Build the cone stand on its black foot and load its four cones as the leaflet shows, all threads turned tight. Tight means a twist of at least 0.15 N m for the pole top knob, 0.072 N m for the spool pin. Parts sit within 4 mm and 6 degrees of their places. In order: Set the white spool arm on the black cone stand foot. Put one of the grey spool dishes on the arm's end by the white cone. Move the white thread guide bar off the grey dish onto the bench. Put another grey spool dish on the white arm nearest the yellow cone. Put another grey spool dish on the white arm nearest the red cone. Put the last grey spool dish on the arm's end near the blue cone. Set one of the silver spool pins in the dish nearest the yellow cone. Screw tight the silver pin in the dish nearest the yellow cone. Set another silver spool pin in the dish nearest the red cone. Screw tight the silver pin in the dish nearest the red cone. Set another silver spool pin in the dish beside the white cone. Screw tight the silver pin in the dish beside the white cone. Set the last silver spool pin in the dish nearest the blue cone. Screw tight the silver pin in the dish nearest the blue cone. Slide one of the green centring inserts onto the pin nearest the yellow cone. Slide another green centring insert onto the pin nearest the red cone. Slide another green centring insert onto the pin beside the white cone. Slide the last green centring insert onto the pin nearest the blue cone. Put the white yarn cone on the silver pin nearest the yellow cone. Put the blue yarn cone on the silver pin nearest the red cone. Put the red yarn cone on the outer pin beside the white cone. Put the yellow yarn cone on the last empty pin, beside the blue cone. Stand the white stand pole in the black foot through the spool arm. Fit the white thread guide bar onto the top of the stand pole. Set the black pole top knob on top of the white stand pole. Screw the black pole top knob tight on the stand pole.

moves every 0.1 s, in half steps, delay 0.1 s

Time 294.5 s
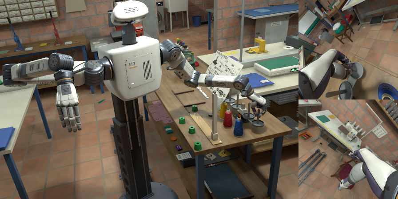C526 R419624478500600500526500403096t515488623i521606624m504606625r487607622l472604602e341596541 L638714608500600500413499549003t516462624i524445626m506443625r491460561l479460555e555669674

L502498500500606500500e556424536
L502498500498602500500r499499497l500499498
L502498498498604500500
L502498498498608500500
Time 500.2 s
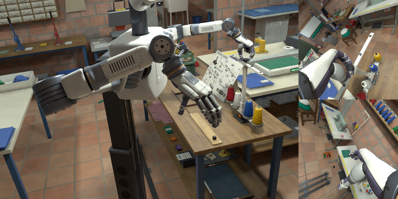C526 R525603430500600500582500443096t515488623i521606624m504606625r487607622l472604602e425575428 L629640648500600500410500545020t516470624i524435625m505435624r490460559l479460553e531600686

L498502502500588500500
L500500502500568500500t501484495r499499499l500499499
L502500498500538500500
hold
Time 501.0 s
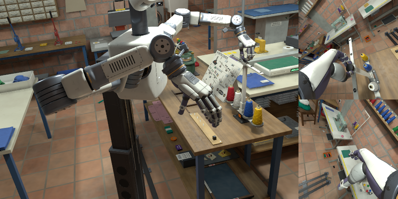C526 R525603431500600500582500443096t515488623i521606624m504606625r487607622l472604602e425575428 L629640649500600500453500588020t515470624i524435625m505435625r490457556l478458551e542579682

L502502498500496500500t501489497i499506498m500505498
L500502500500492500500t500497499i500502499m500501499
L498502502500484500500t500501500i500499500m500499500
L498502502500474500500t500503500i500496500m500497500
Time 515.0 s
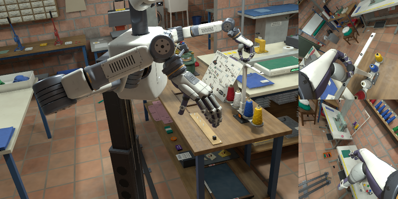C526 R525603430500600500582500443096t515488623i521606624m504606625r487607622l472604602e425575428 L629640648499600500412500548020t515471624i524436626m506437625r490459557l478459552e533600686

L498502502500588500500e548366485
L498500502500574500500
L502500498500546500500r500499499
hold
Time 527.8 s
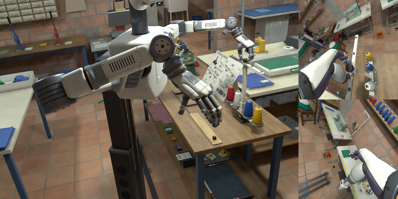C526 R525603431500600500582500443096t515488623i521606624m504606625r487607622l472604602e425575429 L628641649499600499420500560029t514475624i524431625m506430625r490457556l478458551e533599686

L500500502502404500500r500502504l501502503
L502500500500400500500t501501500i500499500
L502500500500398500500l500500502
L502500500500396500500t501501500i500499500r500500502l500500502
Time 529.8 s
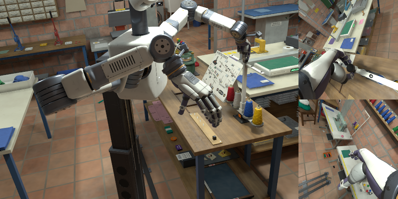C526 R525603430500600500582500443096t515488623i521606624m504606625r487607622l472604602e425575428 L629641649500600499447500415032t515477624i524430625m506429625r490460566l478461559e551568675

L502500498500504500500t500499501i500502500m500502500
L502500498500506500500t500497501i500504500m500505500
L502500498500508500500t500496500
L502500500500508500500t500495500i500504500m500505500
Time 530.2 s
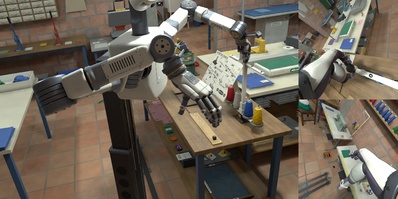C526 R525603430500600500582500443096t515488623i521606624m504606625r487607622l472604602e425575428 L629641648500600499444500417026t515474625i524433625m506433625r490460566l478461559e550569675

L502500500500510500500t500495500i500504500m500505500
L502500500500510500500t500501500i500505500m500505500
L500500500500518500500t500499500i499500500m500501500e485520515
L500502500500528500500t501491498i499502499m500502499r500500499
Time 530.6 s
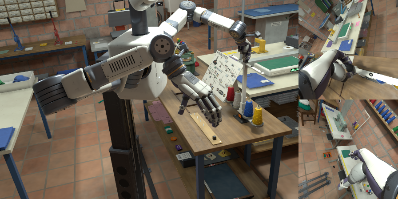C526 R525603430500600500582500443096t515488623i521606624m504606625r487607622l472604602e425575428 L629641648500600500438500422023t515475625i524436626m506437626r490460566l478461559e548570677

L500500500500558500500t501483495i499504498m500504497r500500497l501499497
L500500500500586500500t501481494i499508498m500507497
L498500500500602498500i499509498r500500497
L498500502500604498500t500484495i499510497m500508497r500500497l501499498e434644527
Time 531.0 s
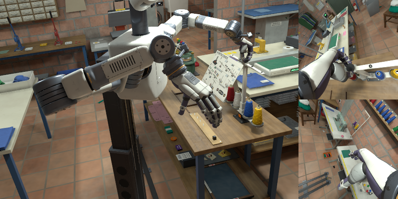C526 R525603430500600500582500443096t515488623i521606624m504606625r487607622l472604602e425575428 L629641648499600500408499461020t516470624i524434625m506436625r490460563l479460556e537588685

L500500500500604498500l500500498
L502500500502604500500r500500497l500500498
L502500498502604500500r500499497l500500498
L500500500500602500500
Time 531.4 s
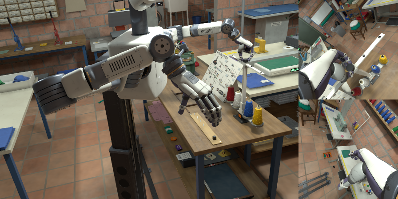C526 R525603430500600500582500443096t515488623i521606624m504606625r487607622l472604602e425575428 L629641648499600500404499528019t515470624i524435625m506437625r490460559l478460554e531602686

L500500500500600500500i498509498r500499498l500499498
L498500502500592500500
L498500502500588498500r500499498l500499498e552380482
L500500500500568498500
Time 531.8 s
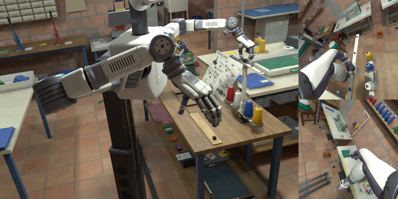C526 R525603431500600500582500443096t515488623i521606624m504606625r487607622l472604602e425575428 L629641649499600500439499579020t515471624i524434625m506437625r490459557l478459552e537586685

L501500494498538498500
Lr499499499
L498500500500502500500
hold
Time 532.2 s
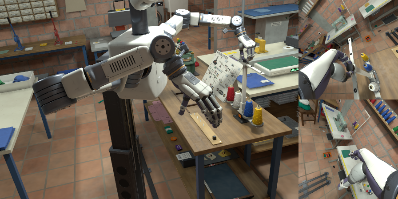C526 R525603430500600500582500443096t515488623i521606624m504606625r487607622l472604602e425575429 L629641648500600500453500588020t515470624i524435625m506437625r490458556l478458551e541580683

hold
hold
L502500498500496500500t500487497i499508498m500506498r500499500
L500498498500492500500t500494499i500503499m500503499
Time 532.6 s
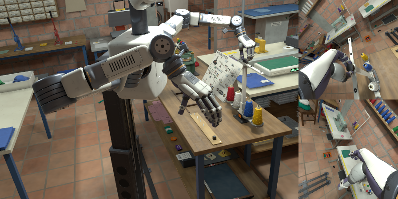C526 R525603430500600500582500443096t515488623i521606624m504606625r487607622l472604602e425575429 L629641648500600500452500588020t515471624i524435625m506437625r489458556l478458551e541580683

L498500500500484500500t500501500i500499500m500499500r500501500
L498500502500474500500t500502500i500497500m500497500r500501500
L498500500500452500500t500504500i500495500m500495500
L500502498500432502500t501505500i500495500m500494500r500500503l501502502
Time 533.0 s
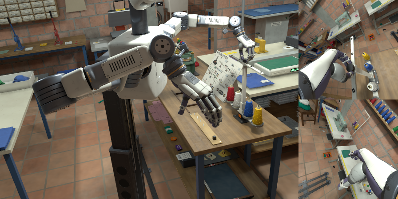C526 R525603430500600500582500443096t515488623i521606624m504606625r487607622l472604602e425575429 L629641649500600500438500578025t514473624i524432625m506433625r490458556l478458551e537587685

L502500498500418500500i500497500r500501504l501502503
L502498502500410500500r500501508l501502506
L502498502500404500500r500501506e478530504
L500500500502400500500l500501503
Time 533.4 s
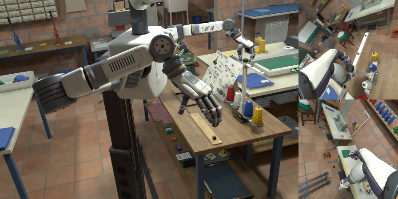C526 R525603431500600500582500443096t515488623i521606624m504606625r487607622l472604602e425575429 L629641648499600499405500531033t515477624i524429625m506429625r490460563l479461557e531602686

L500500500502400500500r500500502l500500502
L502500500500396500500r500500502l500500502
L502500500500394500500
L502500500500392500500e573362466
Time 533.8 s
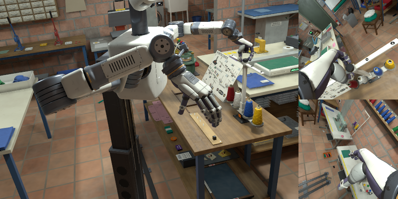C526 R525603431500600500582500443096t515488623i521606624m504606625r487607622l472604602e425575428 L629641648499600499407499463033t515477624i524429625m506429625r490460566l478461559e536590685

L502500500500388500500
L502500498500402500500
L502498498502440500500
L500500500500476500500
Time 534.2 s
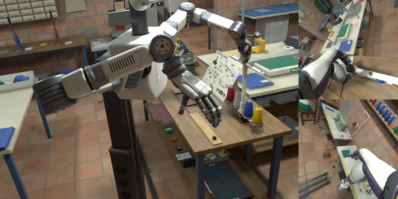C526 R525603430500600500582500443096t515488623i521606624m504606625r487607622l472604602e425575428 L629641648500600500443500418033t515477624i524429625m506429625r490460566l478461559e549571677

hold
hold
hold
hold
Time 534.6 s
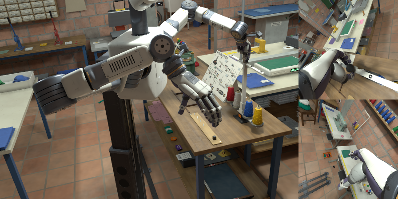C526 R525603431500600500582500443096t515488623i521606624m504606625r487607622l472604602e425575428 L629641649500600500447500415033t515477624i524429625m506429625r490460566l478461559e551569675

L502500498500504500500t500495500i500505500m500505500
L502498498500508500500
L500498500500510500500i500506500m500505500
L498498502500508500500t500496500i500506500m500505500
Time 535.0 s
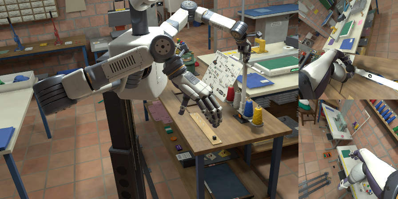C526 R525603430500600500582500443096t515488623i521606624m504606625r487607622l472604602e425575428 L629641648500600500444500417025t515474624i524433626m506433625r490460566l478461559e551569675

L498500502500508500500t499496500i500506500m500506500
L500500500500510500500t499500500i500506500m500501500
L500502500500518500500t500495499i499502499m500502499e485522515
L500502500500528500500t501487496i499504498m500504497r500500498l501500498
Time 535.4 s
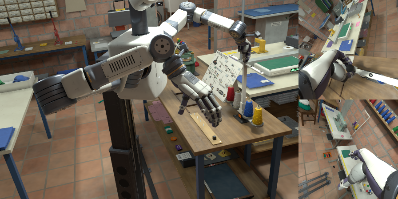C526 R525603430500600500582500443096t515488623i521606624m504606625r487607622l472604602e425575428 L629641648500600500438500422022t515474625i524438626m506435626r490460566l478461559e548571677

L500502502500558500500t501481494i498506497m499507496r500500497
L500500502500586500500i499508498m499508497l501499497
L498500502500602500500t500483495i498509497r500500497
L498500500500604500500r500500497l501500498e434628527
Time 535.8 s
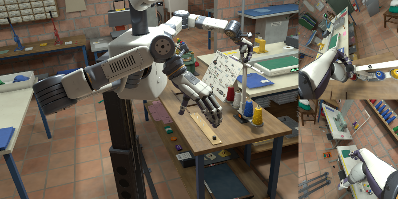C526 R525603430500600500582500443096t515488623i521606624m504606625r487607622l472604602e425575428 L629641648499600500408499461019t516471624i524437626m506436625r490460563l479460556e537589685

L500500500500602500500l500500498
L502500500500602500500r500500497l500500498
L502500500500602498500
L500500500500602498500r500499497l500499498
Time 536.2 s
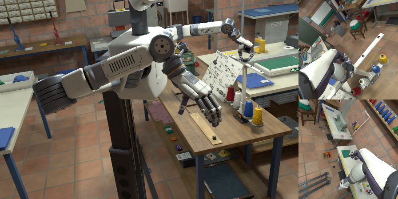C526 R525603430500600500582500443096t515488623i521606624m504606625r487607622l472604602e425575428 L629641648499600500404499528019t516471624i523437625m505436625r490460560l479460554e531602686

L498500502500600500500
L498500502500596500500
L501500504500592500500t499483495r500499498l500499498e559374479
L502498502500566500500
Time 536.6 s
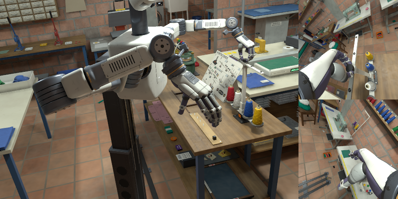C526 R525603431500600500582500443096t515488623i521606624m504606625r487607622l472604602e425575428 L629641649500600500440500580019t516471624i523437625m505436625r490459557l478459552e537586685

L501500496500536500500
hold
Lr499499499
hold
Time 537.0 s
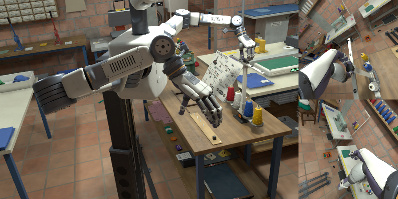C526 R525603430500600500582500443096t515488623i521606624m504606625r487607622l472604602e425575429 L629641648500600500453500588019t515471624i523437625m505436625r490458556l478458551e541581683

hold
hold
hold
L500498500500496500500t500491498i500505499m500505499
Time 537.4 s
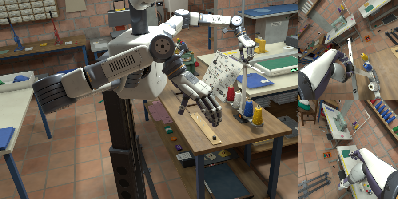C526 R525603430500600500582500443096t515488623i521606624m504606625r487607622l472604602e425575429 L629641649500600500453500588019t515471624i523437625m505436625r489457556l478458551e541581683

L500498500500492500500t500499500i500501500m500501500
L500500500500484500500t500502500i500498500m500498500
L498500500500474500500t500504500i499496500m500496500
L498500500500452500500t500505500i500493500m500494500r500501502l500501501
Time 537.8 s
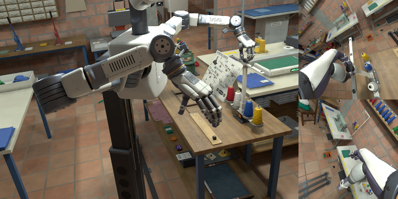C526 R525603430500600500582500443096t515488623i521606624m504606625r487607622l472604602e425575429 L629641649500600500444500583024t515474624i523435625m506434626r489457556l478458551e539584684

L500502500500432500500i500494500m500495500r500501504l500501504
L502500500500418500500t500502500r500502508l500501503
L502498500500410500500m501499500l501501505
L500498500500404500500r500500504
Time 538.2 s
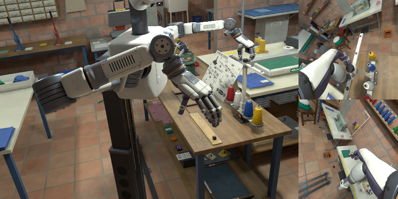C526 R525603431500600500582500443096t515488623i521606624m504606625r487607622l472604602e425575429 L629641649500600500411500546033t515477624i523429625m506429626r490460563l478460555e531600686

L500500500500400500500r500500502l500500503
L500500500500400500500r500500502l500500502
L502500500502398500500
L502500500500394500500l501500501e556386485
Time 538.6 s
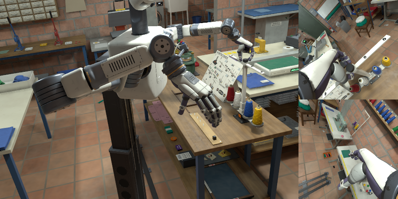C526 R525603430500600500582500443096t515488623i521606624m504606625r487607622l472604602e425575429 L629641648500600499401500489033t515478624i523429625m506429626r490460565l478460558e531600686

L502500502500392500500l501500501e575360466
L502500500500388500500e591364442
L502498498500402500500
L501500496500438500500l500501501
